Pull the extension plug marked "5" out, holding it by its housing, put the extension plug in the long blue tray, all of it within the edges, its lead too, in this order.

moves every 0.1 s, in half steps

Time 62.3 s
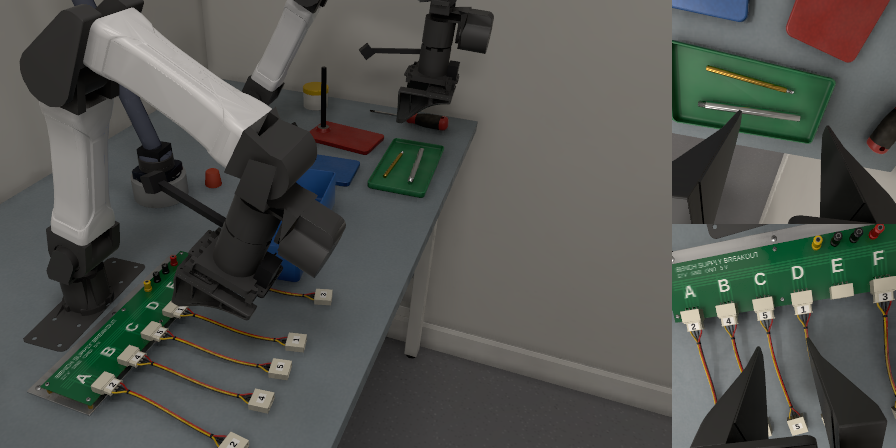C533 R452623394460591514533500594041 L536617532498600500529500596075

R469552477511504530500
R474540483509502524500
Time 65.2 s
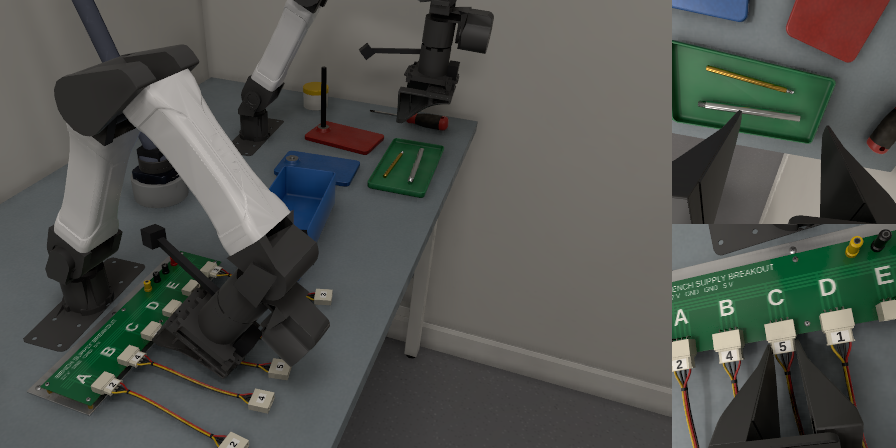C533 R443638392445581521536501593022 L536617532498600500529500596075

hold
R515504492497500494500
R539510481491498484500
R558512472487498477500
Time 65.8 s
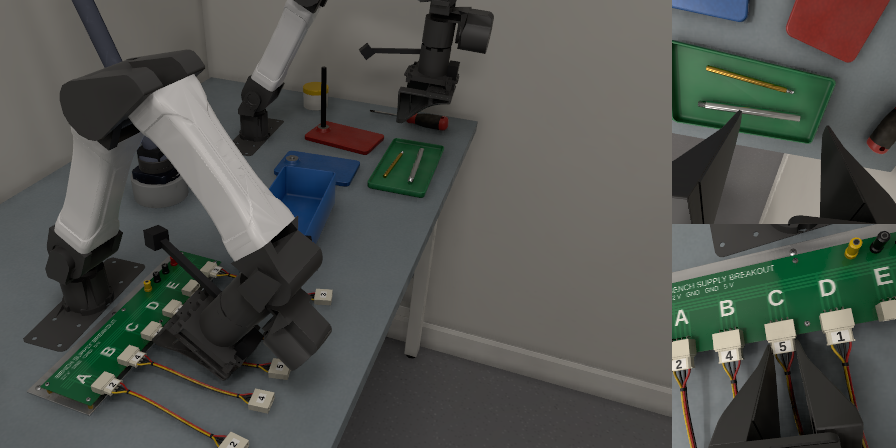C533 R443638392443579521536500593022 L536617532498600500529500596075

R596512454477498456500
R604514451474498451500
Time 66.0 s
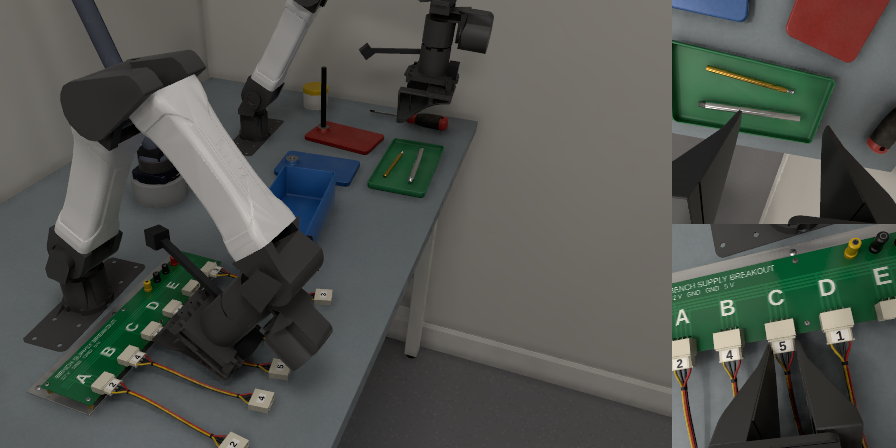C533 R444638392443580521536501593022 L536617532498600500529500596075

R609514447473498449500
R615514445471498448500
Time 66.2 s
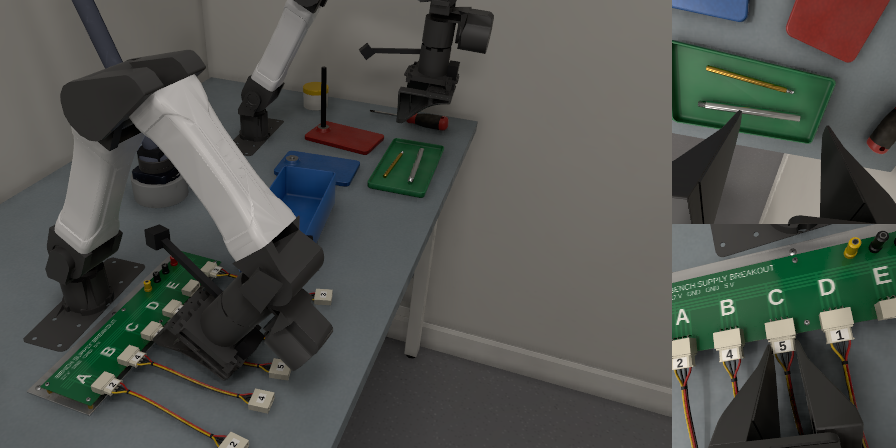C533 R444638392443580521536501593022 L536617532498600500529500596075

R617512445
R619512444470498443500
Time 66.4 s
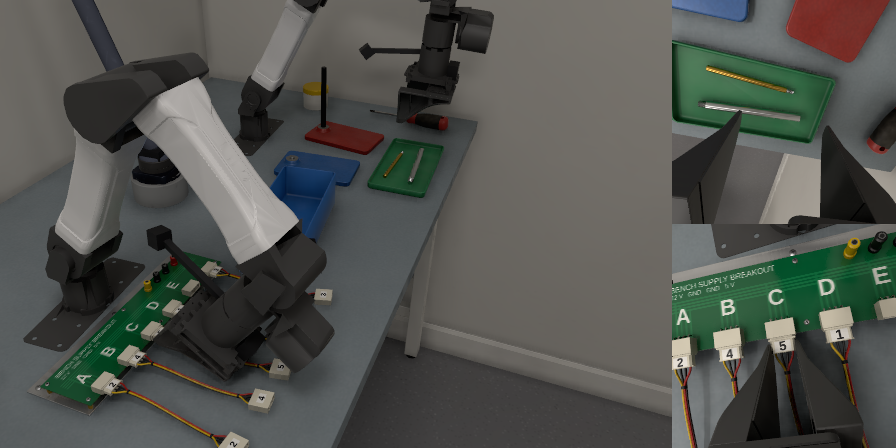C533 R444638392442579522536501593022 L536617532498600500529500596075

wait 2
R628512441469494439500
R633510439466494436500
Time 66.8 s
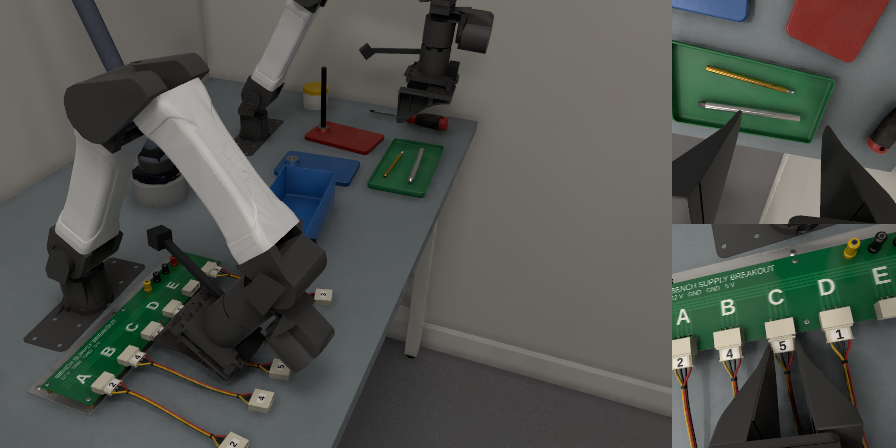C533 R444638392442579521535501594022 L536617532498600500529500596075

R636510436466498433500
R641510432465502432500
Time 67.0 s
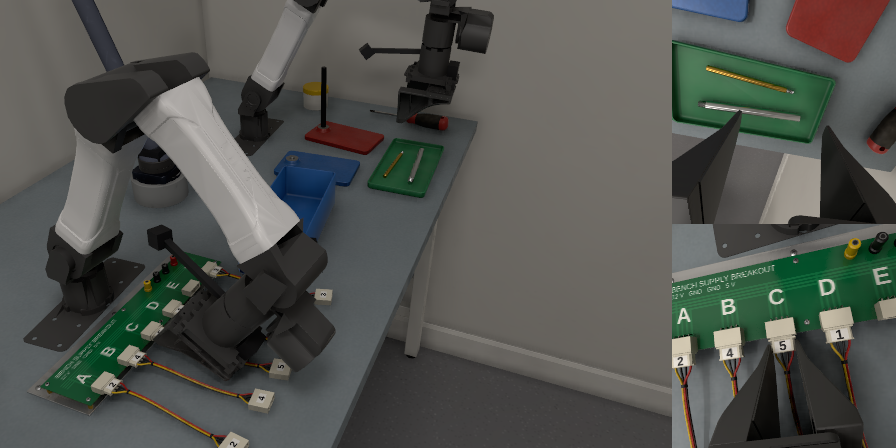C533 R444638392443579521535501594022 L536617532498600500529500596075

R645508431464498430500
R651508431461494427500
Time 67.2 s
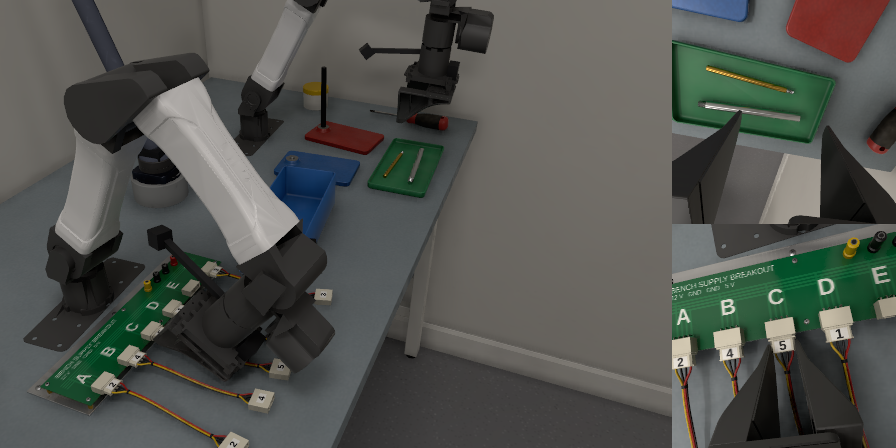C533 R444638392443579521536501593022 L536617532498600500529500596075

R500500500500500500500
hold
